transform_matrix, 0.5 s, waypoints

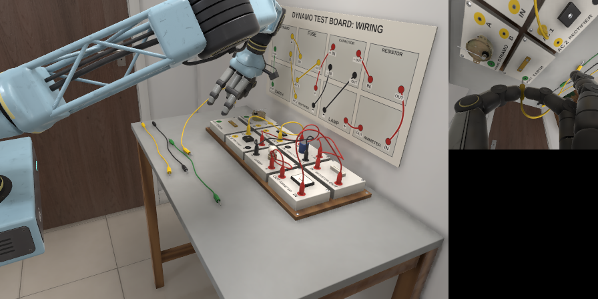R 784 295 136, -20 30 -93, -90 -44 5, 4, tips 0 -16 158, 30 95 176, 0 11 161, -30 95 176. Camera 241 -652 503, 42 79 -46, 89 -47 0
matrix: 0.393 -0.898 -0.197 0.784 -0.850 -0.437 0.296 0.295 -0.351 0.051 -0.935 0.136; gripper: 0.004; thumb: 0.000 -0.016 0.158; index: 0.030 0.095 0.176; middle: 0.000 0.011 0.161; ring: -0.030 0.095 0.176

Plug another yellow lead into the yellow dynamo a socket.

matrix: -0.197 -0.979 0.053 0.846 -0.914 0.203 0.351 0.263 -0.354 0.021 -0.935 0.144; gripper: 0.000; thumb: 0.000 -0.005 0.152; middle: 0.000 -0.005 0.151
